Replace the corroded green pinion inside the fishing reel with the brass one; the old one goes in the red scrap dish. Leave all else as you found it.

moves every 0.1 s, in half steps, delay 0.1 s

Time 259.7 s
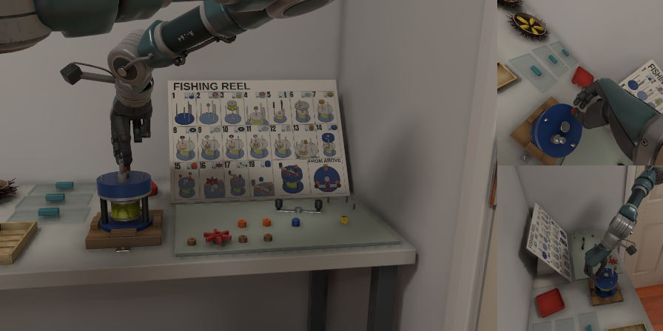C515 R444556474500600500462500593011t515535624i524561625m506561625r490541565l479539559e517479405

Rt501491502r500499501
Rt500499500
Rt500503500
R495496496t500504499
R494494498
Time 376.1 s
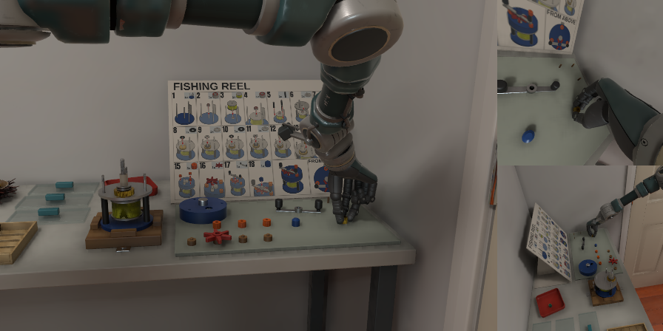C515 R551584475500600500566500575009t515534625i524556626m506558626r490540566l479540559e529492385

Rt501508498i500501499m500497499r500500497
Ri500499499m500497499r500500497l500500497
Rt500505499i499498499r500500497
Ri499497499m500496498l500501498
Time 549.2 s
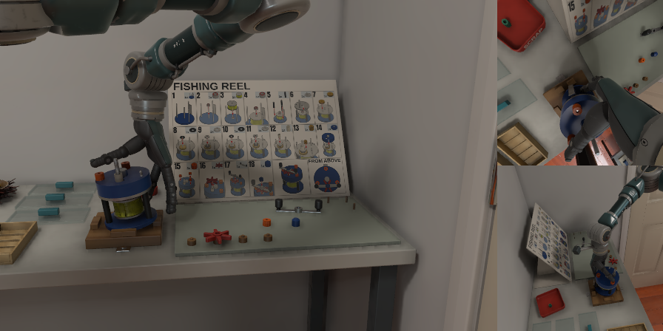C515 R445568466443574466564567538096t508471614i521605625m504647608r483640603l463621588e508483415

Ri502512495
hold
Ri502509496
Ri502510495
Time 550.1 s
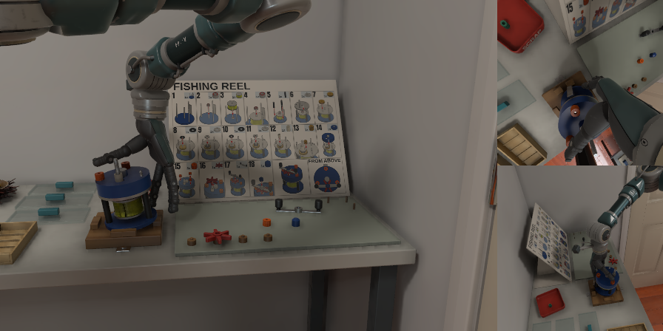C515 R447567467443574466564567538096t508471614i522614621m504647608r483640603l463621588e509483414

R513508499i500497501
R507514499i500496502
R499512497
R493506497
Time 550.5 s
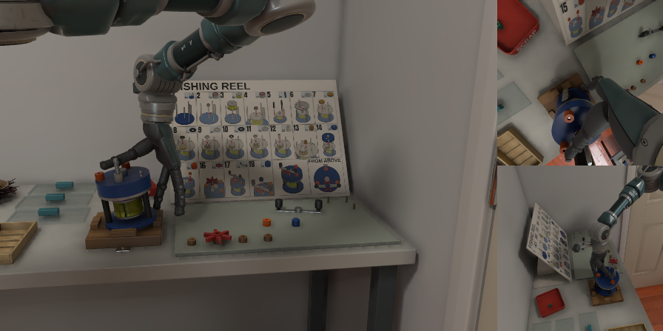C515 R449570467442574466564567538096t508471614i522610623m504647608r483640603l463621588e510484414

R489500496
R489500496
R489498496
R489498496
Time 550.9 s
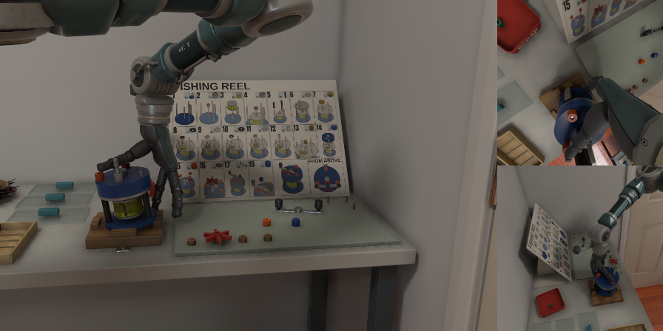C515 R448570467443574466564567538096t508471614i522611622m504647608r483640603l463621588e509485414

R487498495i499498501
R487500495i499495502
Ri499493503
Ri499491503
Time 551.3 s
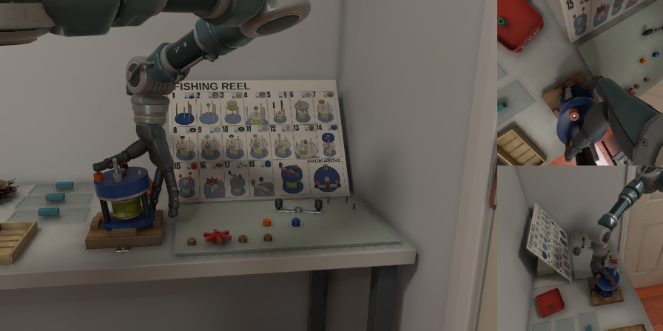C515 R446570467443575466564567538096t508471614i522612622m504647608r483640603l463621588e508484415

Ri498490504
Ri498490503
Ri498496501
Ri501505498
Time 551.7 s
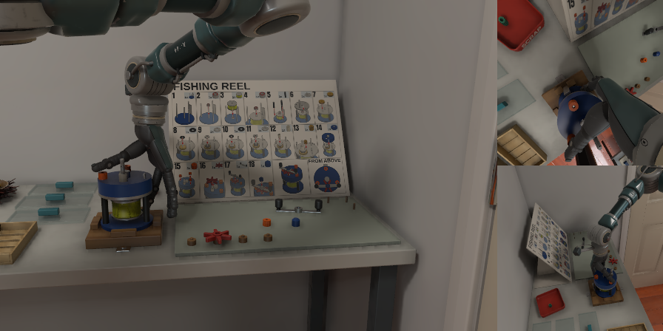C515 R446570466443574466564567538096t508471614i520602625m504647608r483640603l463621588e508485415

Ri501508498
hold
R499496497i501503499
R500492500
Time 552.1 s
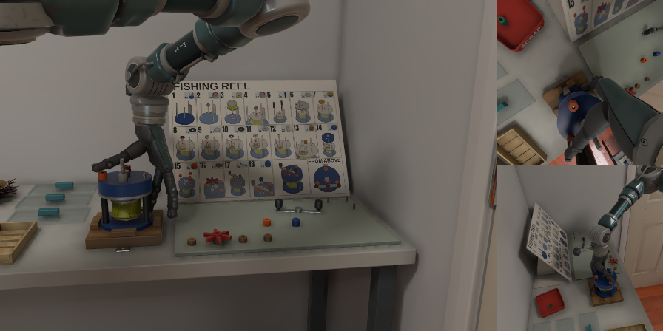C515 R446570466443574466564567538096t508471614i521609623m504647608r483640603l463621588e508485415

R504484501
R510476506
R518468509
R518462509504500495500
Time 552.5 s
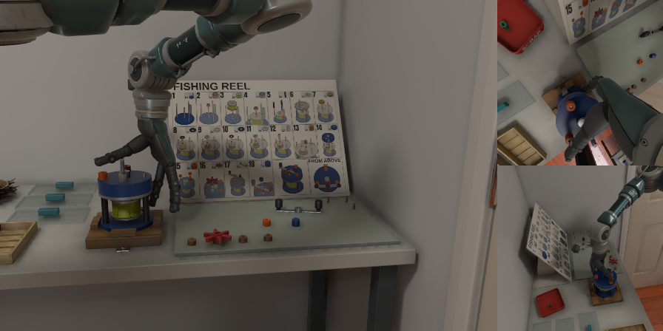C515 R448566468442574466564567538096t508471614i522610622m504647608r483640603l463621588e509483414

R513456505506498490500
R501448498512494481500
R493442491517490474500e493460501
R484442487521484470500
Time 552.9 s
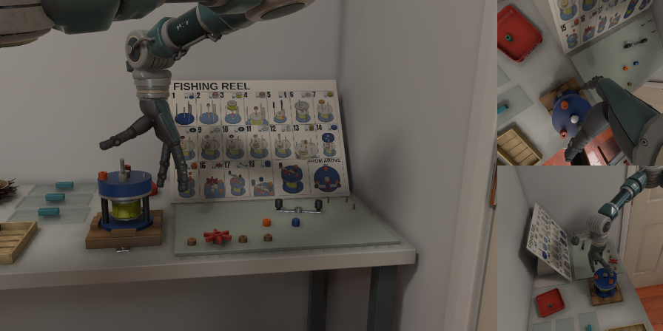C515 R450556468453583470570556545096t508471614i522610622m504647608r483640603l463621588e510478413

R480446485523480468500
R476454484523478468500
R473462482525476469500
R470472479526474472500
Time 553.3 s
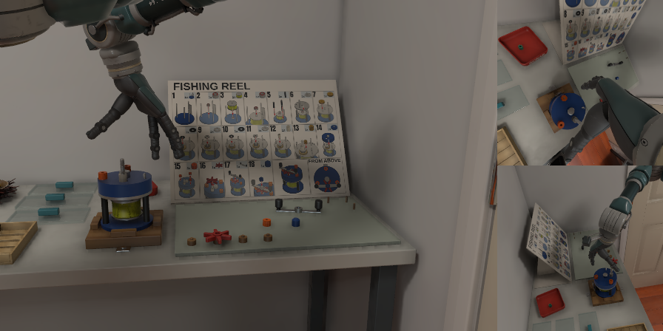C515 R446547466477595480571531563096t508471614i522610622m504647608r483640603l463621588e506470415

R468484477528472473500
R470496473530468473500
R473506472527468476500
R480506479519480486500
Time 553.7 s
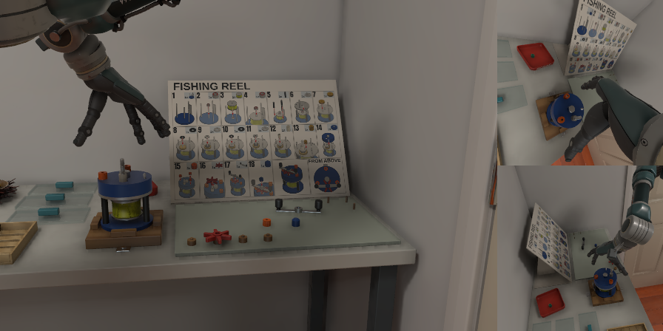C515 R441546462498600497559504581096t508471614i522610622m504647608r483640603l463621588e501467418

hold
hold
hold
hold
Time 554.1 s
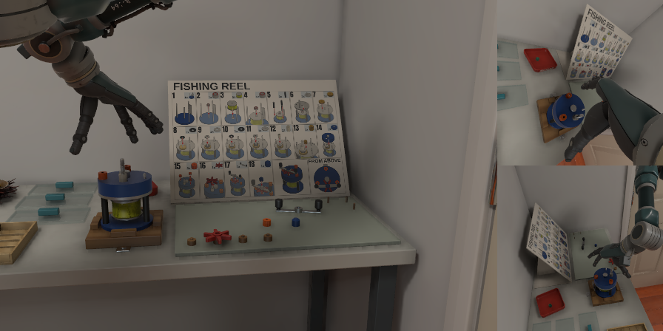C515 R441546461500600500557500582096t508471614i522610622m504647608r483640603l463621588e500467419

hold
Rt501502501m500498501r500498501
Rt503507504i501498501m501489508r500480512l501493506
Rt505512507i502497502m502477513r503430512l507461517
Rt506514507i502496502m502471512r506408477l514428499
Rt504510505m501476508r506431452l513432466
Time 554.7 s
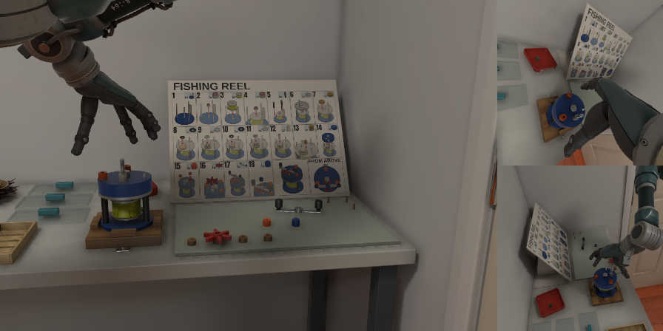C515 R441546461500600500557500582096t512480620i523607624m506628620r485587619l468593604e500467419

R499498497500498500500m500484504r503474455l506463456
Rr501497480l502492476
Rm500496501l501499494
Rr500500498l501500498
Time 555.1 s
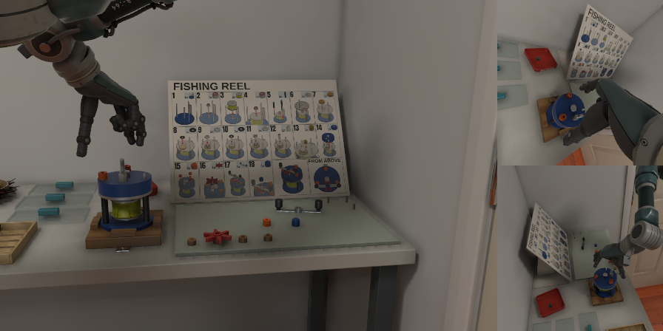C515 R441546461500600500556500583096t515488623i524606624m506607625r490540568l479539563e501467418

Rm500499500r500500498l500501497
Rl500500498
Rl500500499
Rl500500499
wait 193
R493504495499484497500t500508502i500494501m500497500e501494496
R490510494500468496500t500510502i500493501m500495500e512502492
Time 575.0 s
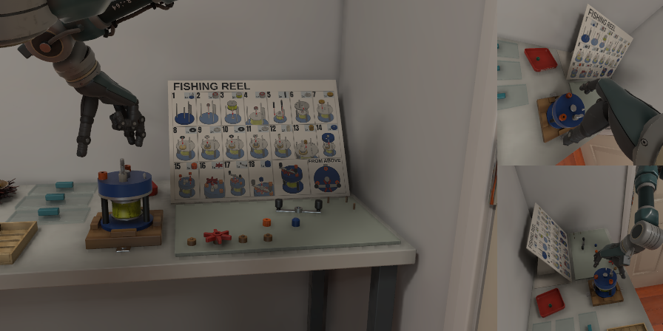C515 R441546461500600500556500583096t515488623i524605624m506606625r490540566l478539560e501466418

R488510493500460496500i500493501e522518487
R489510491499460497500t499504500i500495500m500495500e530530484
R490508494499460497500t500503500i500495500m500495500
R490508494497460497500i500496500m500495500
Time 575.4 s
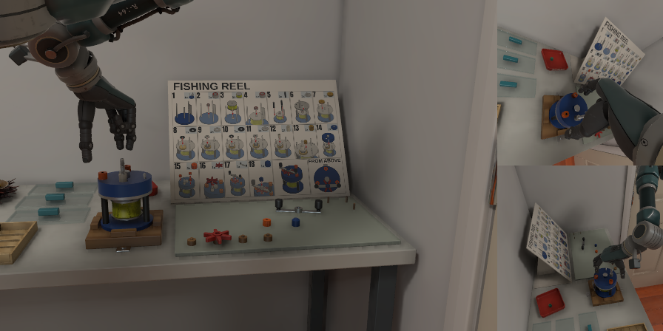C515 R439549460502600500531500595085t515498625i524595626m506600625r490540566l478539560e505470416

R490508494497458497500t500503500i500496500m500495500
R490508494499458497500t500503500i500496500m500495500e525518480
R490508494499458497500t500503500i500496500m500495500e528526479
R491510494497460497500t500503500i500496500m500495500e525522482
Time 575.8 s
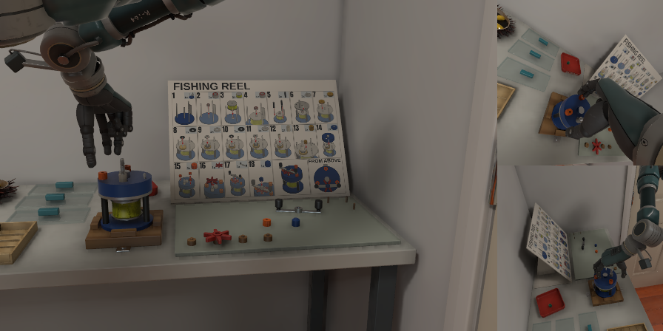C515 R437550460505600499502500600075t515502625i524590626m506593625r490540566l478539560e509473412

R495510496497460497500i500496500m500495500
R495510496497460497500t500503500i500496500m500495500
R495514496496460499500i500496500m500495500
R495514496496462499500t500503500i500495500m500495500e520520482
